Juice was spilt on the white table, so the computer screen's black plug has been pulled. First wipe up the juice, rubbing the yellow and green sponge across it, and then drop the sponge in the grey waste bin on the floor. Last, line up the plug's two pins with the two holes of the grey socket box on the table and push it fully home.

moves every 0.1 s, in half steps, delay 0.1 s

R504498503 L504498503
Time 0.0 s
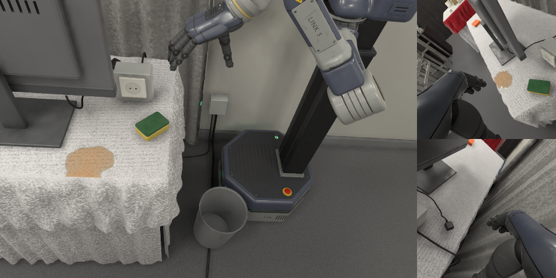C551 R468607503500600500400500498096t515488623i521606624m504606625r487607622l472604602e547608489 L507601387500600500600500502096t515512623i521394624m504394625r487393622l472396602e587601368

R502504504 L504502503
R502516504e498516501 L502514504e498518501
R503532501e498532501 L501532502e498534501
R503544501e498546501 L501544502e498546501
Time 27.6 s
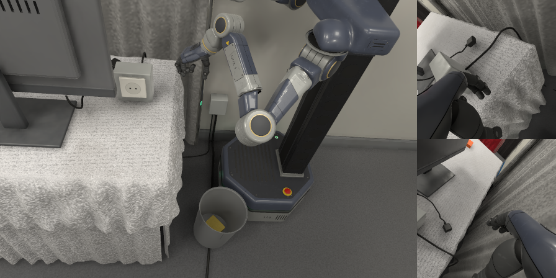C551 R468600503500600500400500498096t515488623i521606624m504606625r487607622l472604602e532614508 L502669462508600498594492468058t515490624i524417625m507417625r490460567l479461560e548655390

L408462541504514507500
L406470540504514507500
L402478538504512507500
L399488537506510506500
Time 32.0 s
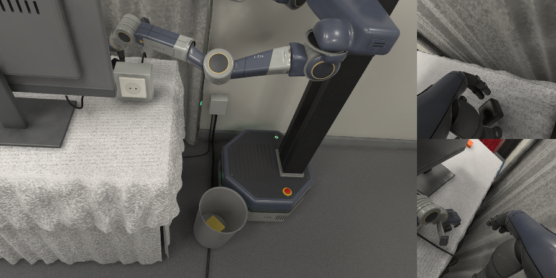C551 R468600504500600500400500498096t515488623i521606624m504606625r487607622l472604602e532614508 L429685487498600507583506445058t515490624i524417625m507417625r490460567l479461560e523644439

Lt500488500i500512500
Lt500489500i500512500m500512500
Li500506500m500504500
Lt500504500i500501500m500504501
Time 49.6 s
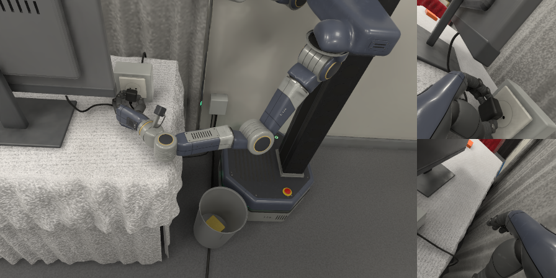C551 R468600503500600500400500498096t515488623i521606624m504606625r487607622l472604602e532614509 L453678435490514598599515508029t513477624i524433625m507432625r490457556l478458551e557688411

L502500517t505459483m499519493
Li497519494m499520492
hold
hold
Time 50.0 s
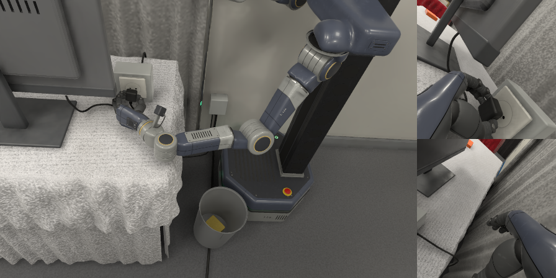C551 R468600503500600500400500498096t515488623i521606624m504606625r487607622l472604602e532614509 L453678435490514598599515508029t513477624i523432625m507432625r490457556l478458551e558688411

hold
hold
hold
hold
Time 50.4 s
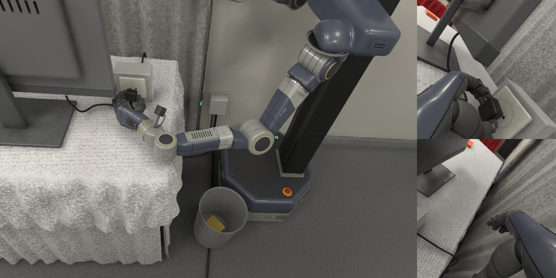C551 R468600503500600500400500498096t515488623i521606624m504606625r487607622l472604602e532614509 L453678435490514598599515508029t514477624i523432625m507432625r490457556l478458551e558688411

hold
hold
hold
Lt505460484m499519493
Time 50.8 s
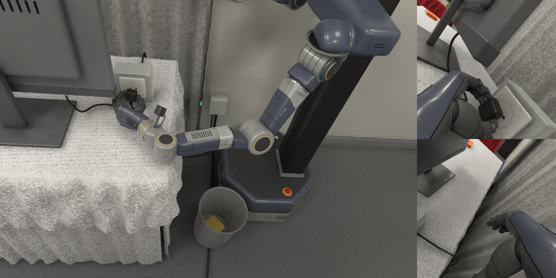C551 R468600503500600500400500498096t515488623i521606624m504606625r487607622l472604602e532614509 L453678435490514598599515508029t514477624i523432625m507432625r490457556l478458551e558688411

hold
hold
L501500506e499494494
L503498496498502501500t504463486i499517494m498516494
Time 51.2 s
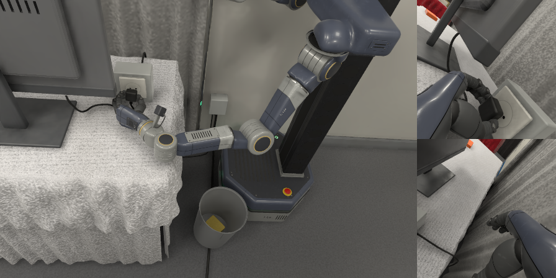C551 R468600503500600500400500498096t515488623i521606624m504606625r487607622l472604602e532614509 L454678435490514598599515508030t515477624i523432625m507432625r490457556l478458551e558688411

L503496496496500493500t503466488i499516495m498515495
L503494496494500485500t501468489i499515495m499513495
R503498501 L504492498492500486500t500469490i498514496m500512496
R502498499 L504492498494500489500t500470491i498513496
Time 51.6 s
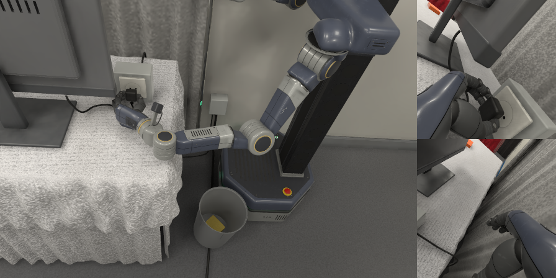C551 R468600504500600500400500498096t515488623i521606624m504606625r487607622l472604602e532614509 L453678434492518598599508507030t516477624i524432625m506433625r490457556l478458551e557686408

L503494501497500495500t500471491
L501496502499500498500t501472491m499512496
R503498505 L502496504
Lt501473492i499512497m500511496
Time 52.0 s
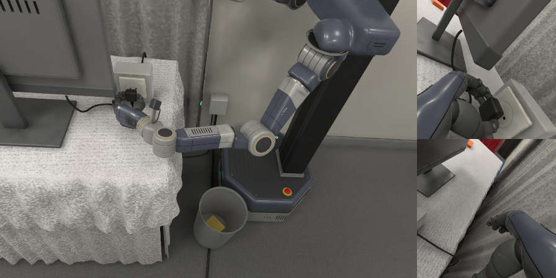C551 R468600504500600500400500498096t515488623i521606624m504606625r487607622l472604602e532614508 L454677434492520598600504507030t515477624i523432625m506432626r490457556l478458551e557685406

L502498504
hold
hold
L503500505503500501500
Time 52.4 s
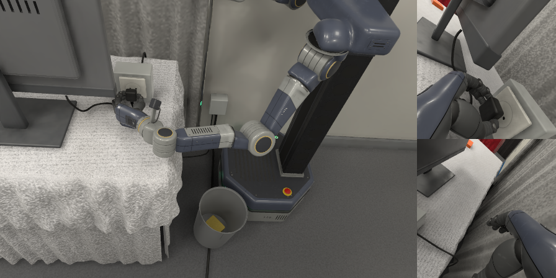C551 R468600504500600500400500498096t515488623i521606624m504606625r487607622l472604602e532614508 L454677434492520598600504507030t515477624i524432625m506432626r490457556l478458551e557685406

L503502510505500502500
L502500512504500503500
L501498511
L502498512
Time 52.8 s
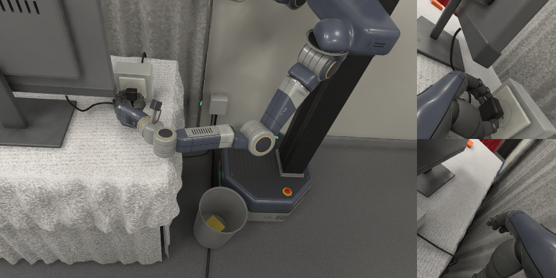C551 R468600504500600500400500498096t515488623i521606624m504606625r487607622l472604602e532614508 L454677436492518598600505507030t515477624i524432625m507432626r490457556l478458551e558686407

L502500512
hold
hold
hold
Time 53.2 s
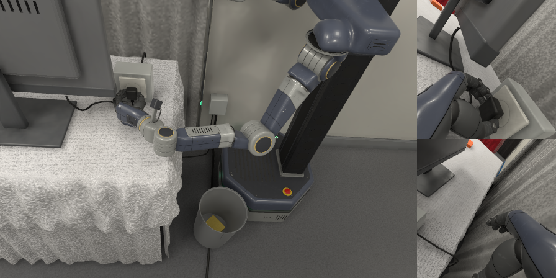C551 R468600503500600500400500498096t515488623i521606624m504606625r487607622l472604602e532614508 L454677436492518598600505507030t515477624i524432625m507432626r490457556l478458551e558686408

L503498510t501469490i498515496m499514495
L503498514t503458482i497521493m499520492
L502500520t504457481m499520491
L501500527t504456480i498523492m499522491
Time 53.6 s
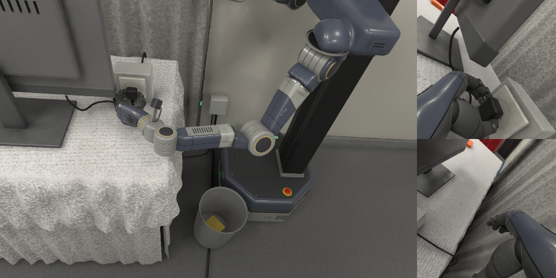C551 R468600503500600500400500498096t515488623i521606624m504606625r487607622l472604602e532614509 L454677437492518598600504508030t515477624i523432625m506432626r490457556l478458551e558686408

L502500533t504457481
L501500536
R502500504 L502498540t504459483i497521493m499520492
R503500505 L503498546t504460484i496520493m499520491
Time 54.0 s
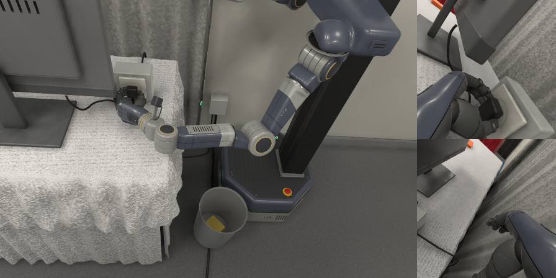C551 R468600503500600500400500498096t515488623i521606624m504606625r487607622l472604602e532614508 L454677439491517598600504509029t515477624i525432625m507433625r490457556l478458551e559687409

R503500510 L501498547t504462486i496519494m499519492
R502500512 Lt504463486i497518494
L503498526m499518493
R502500508 L503500514t505461485i498519494
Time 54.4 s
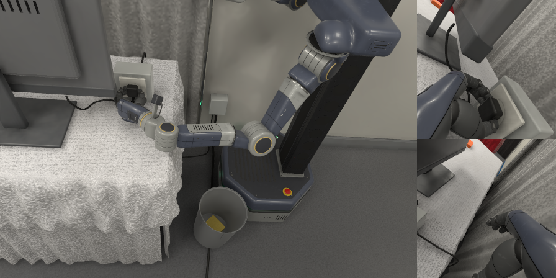C551 R468600503500600500400500498096t515488623i521606624m504606625r487607622l472604602e532614509 L454677440491517598600504508029t514477624i523433625m506433625r490457556l478458551e558687409

L503498505t505460485m499519492
L504498498
L504498498
L504498498
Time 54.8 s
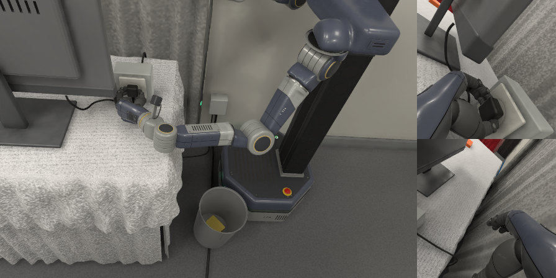C551 R468600504500600500400500498096t515488623i521606624m504606625r487607622l472604602e532614509 L454677440492518598600504507030t515477624i523432625m506433625r490457556l478458551e558687409

L504498498t504462485
R503498501 Lt503463486i498519494m499518492
Lt502472492i499514496m499514495
L503498501t500490498i500505499m500505498
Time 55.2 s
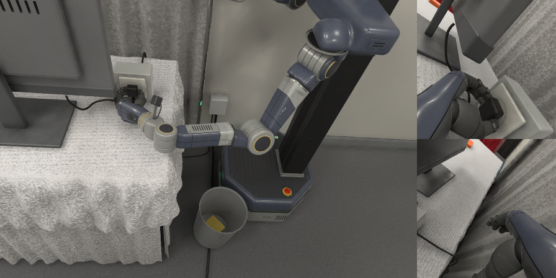C551 R468600504500600500400500498096t515488623i521606624m504606625r487607622l472604602e532614508 L454677440492518598600505507030t515477624i523432625m506433625r490457556l478458551e558687409

L504498503t500501500i500499500m500499500
L502498504t500502500i500498500m500498500
R503500505 L503498505t500503500i499497500m500497500
Lt500504500i499496500m500497500
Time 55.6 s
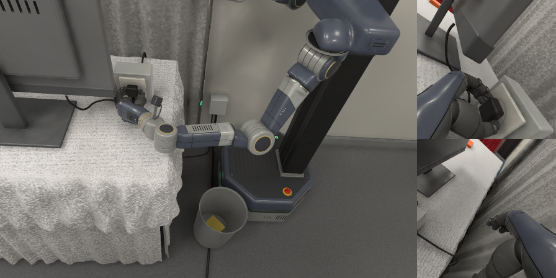C551 R468600503500600500400500498096t515488623i521606624m504606625r487607622l472604602e532614508 L454677440492518598600505507035t515480625i523430626m506430626r490457556l478458551e558687409

L503498501t500510499i500488499m500488499r500500503l500502504
L503498489t500511500i501487500m500487500r500501504l500501503
L506496474t500508500i501491500r500502507l501502506
R503498501 L520494457r500501504l501500503e506492478
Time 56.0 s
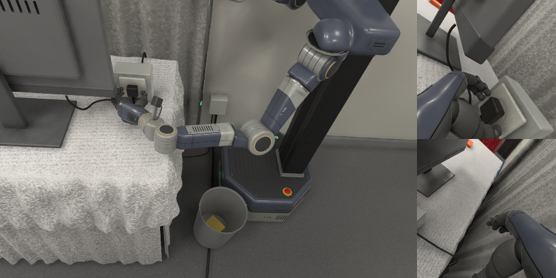C551 R468600504500600500400500498096t515488623i521606624m504606625r487607622l472604602e532614508 L454677438492518598600504507057t515489624i523417625m506418625r490458559l478460554e558687409

L536488446r499499503l500500503
L562480447r500500502l500500502
L580474454t500499500r500500502
L576474463
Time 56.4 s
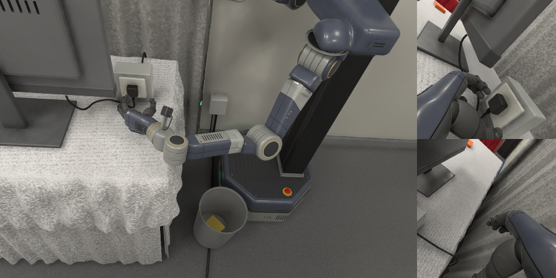C551 R468600503500600500400500498096t515488623i521606624m504606625r487607622l472604602e532614508 L464674427492518598600505507061t515491624i524416625m506416626r490459564l478460558e563688405

L559478474r500501501l500500501
L533488489r500501501
L512496498r500501501
Ll501501501
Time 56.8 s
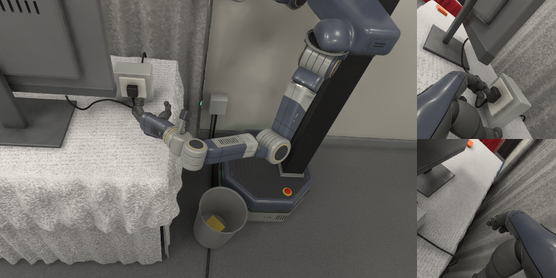C551 R468600504500600500400500498096t515488623i521606624m504606625r487607622l472604602e532614509 L474671422492518598600505507060t515491624i524416625m506416626r490460565l478460559e571691404

L501498502501502502500
hold
hold
hold
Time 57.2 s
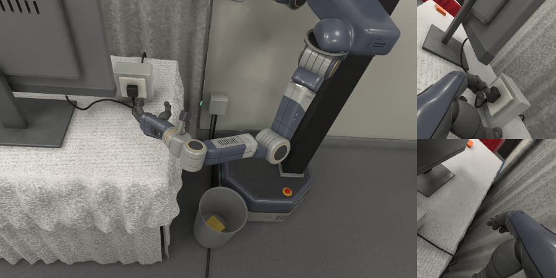C551 R468600504500600500400500498096t515488623i521606624m504606625r487607622l472604602e532614509 L474671422493517598600505507060t515491624i524416625m506416626r490460566l479461560e571691404

hold
hold
hold
hold
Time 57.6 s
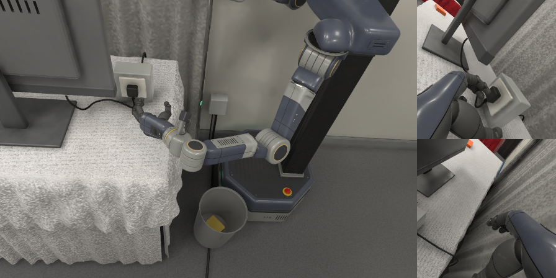C551 R468600504500600500400500498096t515488623i521606624m504606625r487607622l472604602e532614509 L474671422493517598600505507060t515491624i524416625m506416626r490460566l479461560e571691404

hold
hold
hold
hold
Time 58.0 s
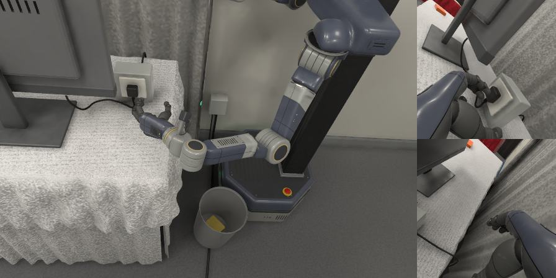C551 R468600504500600500400500498096t515488623i521606624m504606625r487607622l472604602e532614509 L474671422493517598600505507060t515491624i524416625m506416626r490460566l479461560e571691404

hold
hold
hold
hold
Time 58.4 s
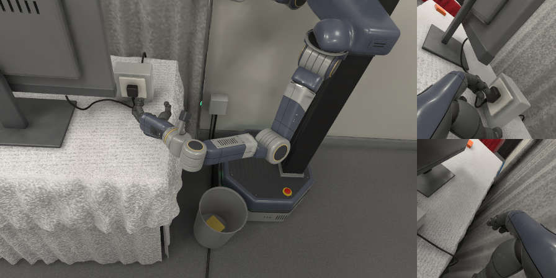C551 R468600504500600500400500498096t515488623i521606624m504606625r487607622l472604602e532614509 L474671422493517598600505507060t515491624i524416625m506416626r490460566l479461560e571691404

done
